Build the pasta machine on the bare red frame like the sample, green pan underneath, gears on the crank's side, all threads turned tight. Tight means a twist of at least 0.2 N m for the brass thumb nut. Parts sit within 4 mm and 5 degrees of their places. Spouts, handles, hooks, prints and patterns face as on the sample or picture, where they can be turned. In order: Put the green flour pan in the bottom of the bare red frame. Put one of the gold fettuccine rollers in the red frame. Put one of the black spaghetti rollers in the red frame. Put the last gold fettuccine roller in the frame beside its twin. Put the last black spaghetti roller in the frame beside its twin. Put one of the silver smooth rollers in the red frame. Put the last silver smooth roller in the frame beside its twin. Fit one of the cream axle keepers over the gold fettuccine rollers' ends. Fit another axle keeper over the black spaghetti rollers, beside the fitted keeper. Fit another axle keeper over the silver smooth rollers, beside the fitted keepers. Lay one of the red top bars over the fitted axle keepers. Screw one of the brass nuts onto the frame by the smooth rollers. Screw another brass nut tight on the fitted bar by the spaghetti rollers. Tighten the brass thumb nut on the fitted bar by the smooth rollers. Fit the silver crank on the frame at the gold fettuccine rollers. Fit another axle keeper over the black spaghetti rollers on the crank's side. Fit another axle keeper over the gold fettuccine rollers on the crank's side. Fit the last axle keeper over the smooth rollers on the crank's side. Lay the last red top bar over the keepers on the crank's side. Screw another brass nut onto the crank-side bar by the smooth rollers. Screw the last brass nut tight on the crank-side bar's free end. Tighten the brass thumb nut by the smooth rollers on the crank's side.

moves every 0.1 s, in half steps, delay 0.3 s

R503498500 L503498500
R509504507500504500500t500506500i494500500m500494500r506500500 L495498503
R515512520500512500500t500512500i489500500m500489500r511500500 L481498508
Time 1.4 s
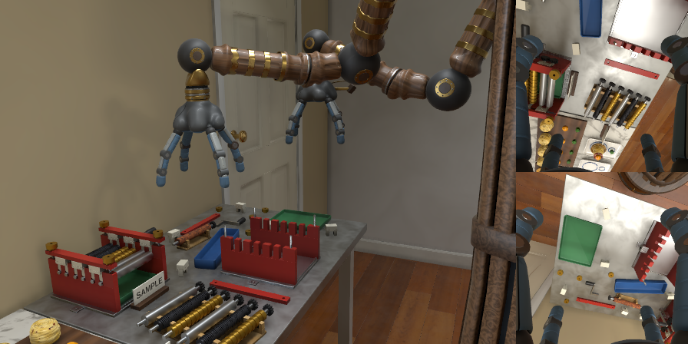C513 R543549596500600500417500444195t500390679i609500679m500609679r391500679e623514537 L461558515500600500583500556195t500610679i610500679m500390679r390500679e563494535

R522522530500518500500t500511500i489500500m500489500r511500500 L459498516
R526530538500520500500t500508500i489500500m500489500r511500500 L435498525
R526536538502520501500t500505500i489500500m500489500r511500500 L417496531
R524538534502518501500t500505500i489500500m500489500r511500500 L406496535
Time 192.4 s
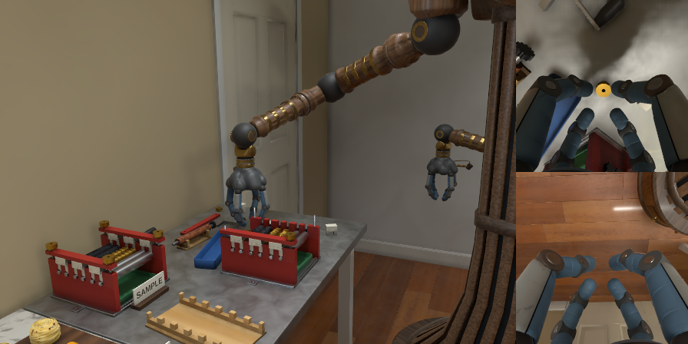C513 R699642720501600501404501473031t500475678i526500679m500526678r474500679e762580637 L486618596500600500543500590042t500531679i531500679m500470679r469500679e566515653

L504512498
L506526499
L506534499
L504536498e499516492
L502530497500500500500e496510492
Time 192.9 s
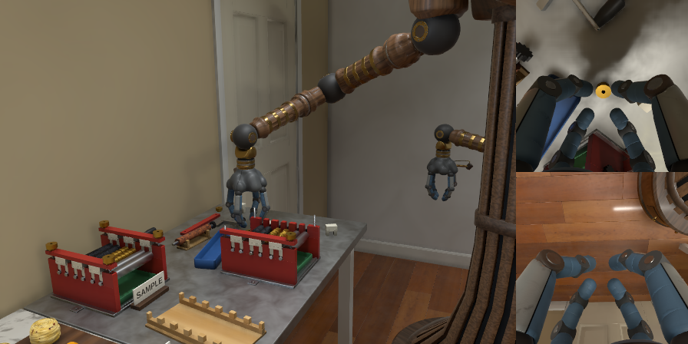C513 R699642720501600501404501473031t500475678i526500679m500526678r474500679e762580637 L486621596500600500543500590042t500531679i531500679m500470679r469500679e566517653

L501518498
L503508500
hold
L501498498
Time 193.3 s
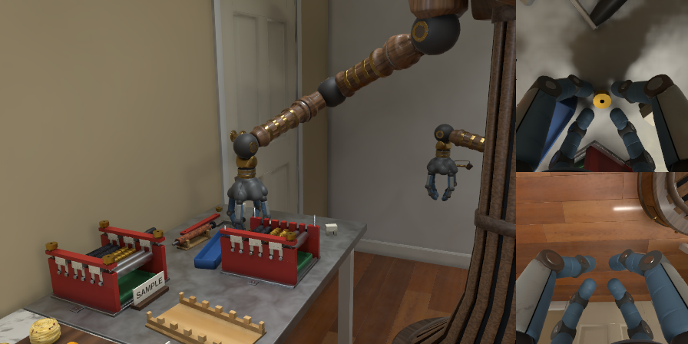C513 R698642720501600501404501473031t500475678i526500679m500526678r474500679e762580637 L486628596500600500543500590042t500531679i531500679m500470679r469500679e566519651

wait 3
Lt500494500i495500500m500505500r505500500
Lt500488500i489500500m500510500r511500500
Lt500487500i488500500m500511500r512500500
Lt500497499i497500499m500503499r503500499
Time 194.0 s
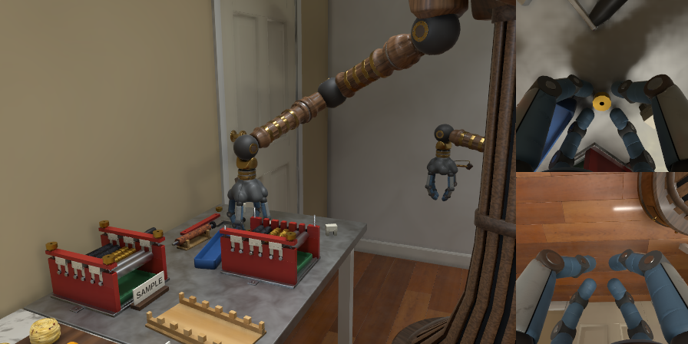C513 R699642720501600501404501473031t500475678i526500679m500526678r474500679e762580637 L486628596500600500543500590042t500531679i530500679m500470679r469500679e566519651

Lt500496497i494500496m500507496r506500496
Lt500492495i489500493m500512493r511500493
Lt500491495i487500493m500514493r513500493
hold
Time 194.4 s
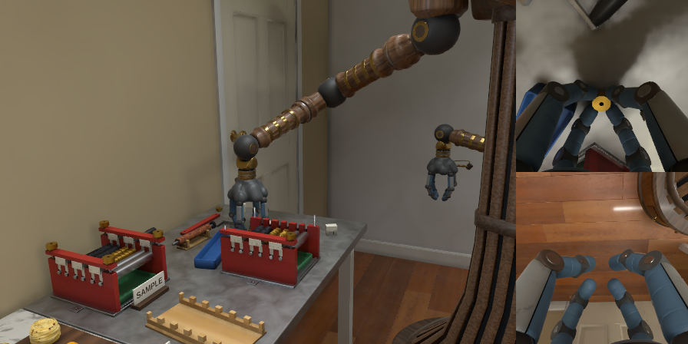C513 R699642720501600501404501473031t500475678i526500679m500526678r474500679e762580637 L486628596500600500543500590025t500521679i522500679m500477679r478500679e566519651

Lr511500495
hold
hold
hold
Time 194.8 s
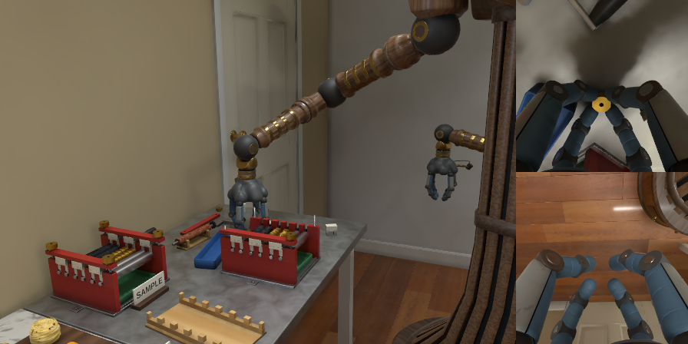C513 R699642720501600501404501473031t500475678i526500679m500526678r474500679e762580637 L486628596500600500543500590022t500520678i521500677m500479678r480500677e566519651

hold
hold
L501490498
L501474498
L501452498
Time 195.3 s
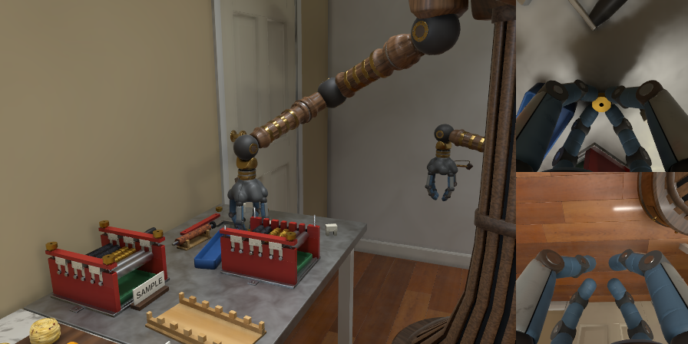C513 R699642720501600501404501473031t500475678i526500679m500526678r474500679e762580637 L486628596500600500543500590022t500520678i521500677m500479678r480500678e566519651

L501428498500498500500
L499412492500490500500e492450517
L496406476500476500500e479440511
L491412457500452500500
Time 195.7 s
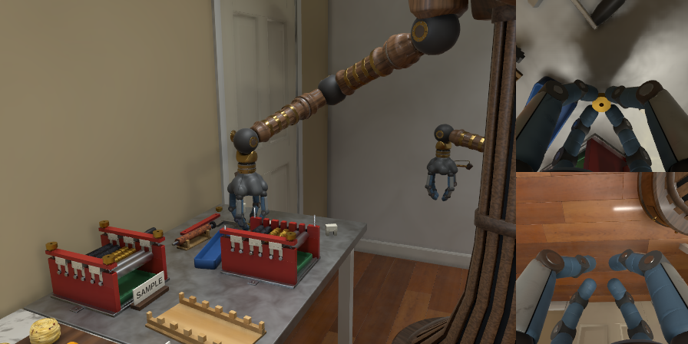C513 R699642720501600501404501473031t500475678i526500679m500526678r474500679e762580637 L486618596500600500543500590022t500520678i521500677m500479678r480500678e566515654

L488428437500428497500
L484448424500414497500e441456471
L482470420500408500500e438466462
L483482418500406500500e441472459
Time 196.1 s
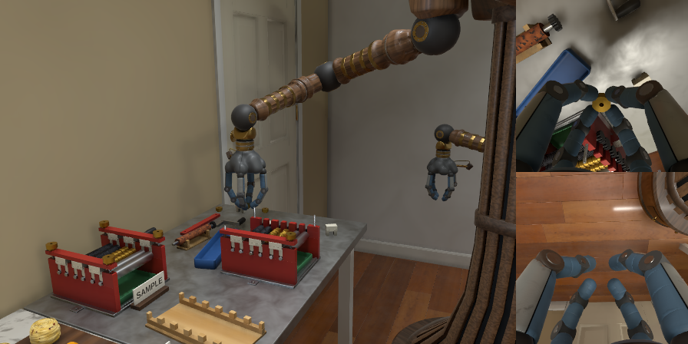C513 R699642720501600500404501473031t500475678i526500679m500526678r474500679e762580637 L485600587500600500509500600022t500520678i521500677m500479678r480500678e559503654

L486486418500406500500e442478454
L485484419500406500500e444482451
L485484419498406499500e447482448
L485484419497404500500e451482449
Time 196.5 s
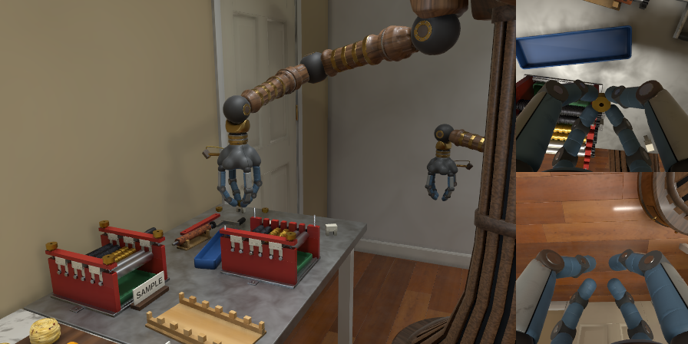C513 R698642720501600501404501473031t500475678i526500679m500526678r474500679e762580637 L481595569500600501441500581022t500520678i521500677m500479678r480500678e546495644

L485486419499404502500e454482448
L485486419499406502500e455486444
L486484418500406500500e456488440
L487484423500408500500e460490441
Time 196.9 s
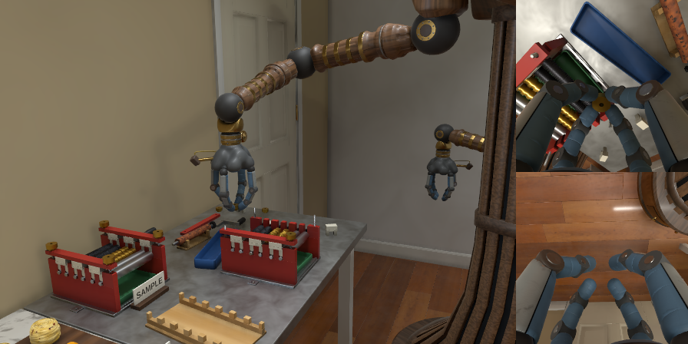C513 R698642720501600501404501473031t500475678i526500679m500526678r474500679e762580637 L477592551500600500402500520022t500520678i521500677m500479678r480500678e534491632

L489486427499414502500e465488444
L490486441499430502500
L494490459499450502500
L497492478497472500500
